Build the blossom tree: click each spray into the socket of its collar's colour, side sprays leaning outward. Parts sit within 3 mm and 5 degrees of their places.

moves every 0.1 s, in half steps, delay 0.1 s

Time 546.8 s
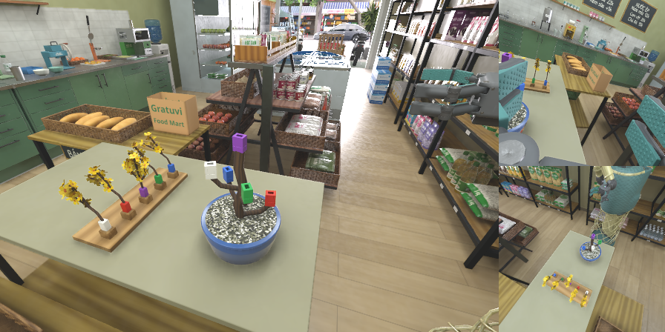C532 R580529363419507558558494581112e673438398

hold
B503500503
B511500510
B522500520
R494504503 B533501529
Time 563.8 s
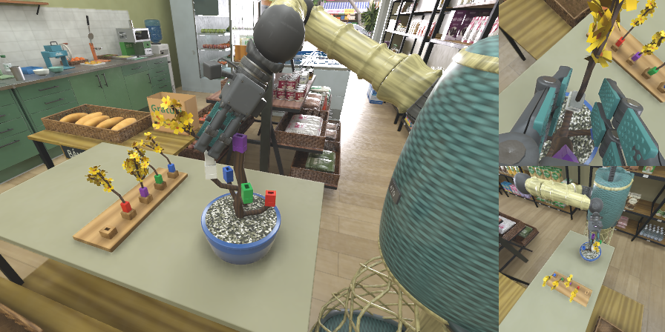C532 R481552358444582492486500599034e541496480

R504436528501530498500
R485452530501536498500
R471462529501538498500
R462472529501538498500
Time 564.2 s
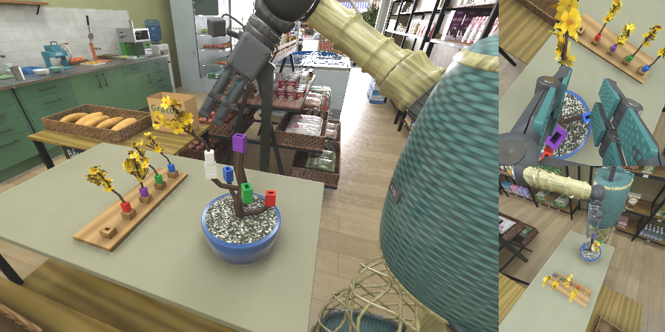C532 R483538364444583503506500600034e546487479

R455482529501538498500
R446490529503538499500e479486469
R441498526503538499500e472492465
R437506521501538498500e468494463
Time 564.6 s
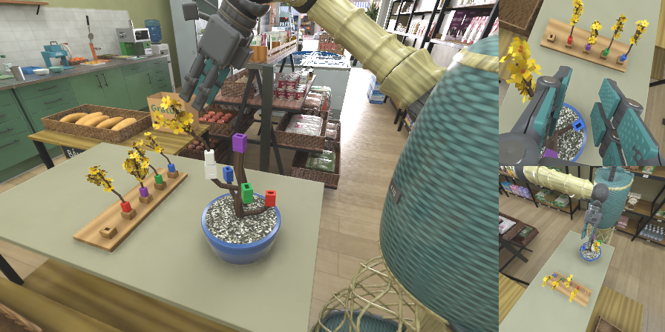C532 R473534371449584519534499594034e544482473

R433512519500538500500e463496460
R433520516500538500500e458502457
R430530512500538500500e454508452
R429536507500538500500e450514450
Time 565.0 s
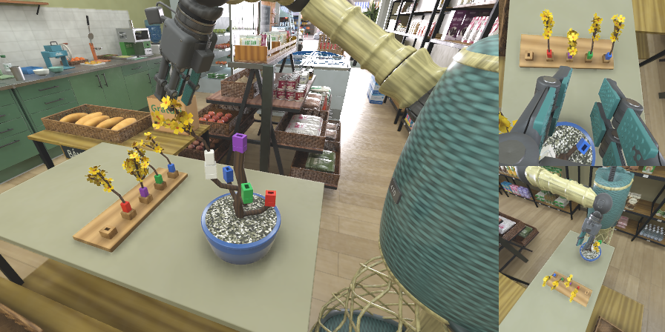C532 R459536376458584533560499580034e536481465

R428542504501538498500
R429550498500536500500
R431554495500536500500
R435560492500536500500
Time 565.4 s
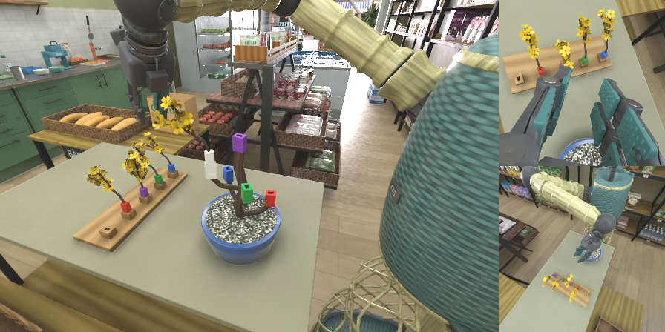C532 R443545377470585543580498559034e525485453

R437564489500536500500
R439568485500536500500e455518427
R443570483500536500500e457520424
R447572480499536502500e454538429
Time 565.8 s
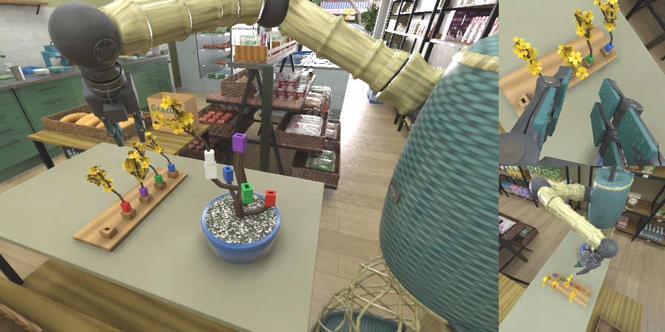C532 R430559375485585550594497535034e514491438

R449576480497536501500e453556438
R454576480498536499500
R459578478500536500500
R465576477499534502500
